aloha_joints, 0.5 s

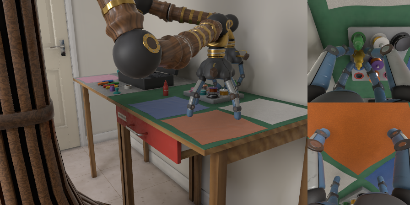R joints -93 -29 76 113 29 -103 -64, 513 -287 858, 0 0 -100, 0 100 0, 195, tips 0 -110 179, 109 0 179, 0 109 179, -109 0 179. L joints -1 60 -77 46 60 -78 91, 775 -72 869, 0 0 -100, -71 -71 0, 46, tips 0 33 179, 32 0 179, 0 -32 179, -33 0 179. Torso joints 502. Base. Camera -126 -1003 1134, 46 85 -26, 87 -48 -3
[-0.017, 1.045, -1.346, 0.795, 1.042, -1.353, 1.595, 0.23, 0.000, 0.033, 0.179, 0.032, 0.000, 0.179, 0.000, -0.032, 0.179, -0.033, 0.000, 0.179, -1.624, -0.513, 1.326, 1.967, 0.510, -1.797, -1.112, 1.00, 0.000, -0.110, 0.179, 0.109, 0.000, 0.179, 0.000, 0.109, 0.179, -0.109, 0.000, 0.179, 0.502, 0.000, 0.000, 0.000]

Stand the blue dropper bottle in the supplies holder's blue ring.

[0.016, 1.057, -1.339, 0.872, 1.034, -1.405, 1.624, 0.24, 0.000, 0.033, 0.179, 0.033, 0.000, 0.179, 0.000, -0.032, 0.179, -0.033, 0.000, 0.179, -1.624, -0.513, 1.326, 1.967, 0.510, -1.797, -1.112, 1.00, 0.000, -0.110, 0.179, 0.109, 0.000, 0.179, 0.000, 0.109, 0.179, -0.109, 0.000, 0.179, 0.502, 0.000, 0.000, 0.000]
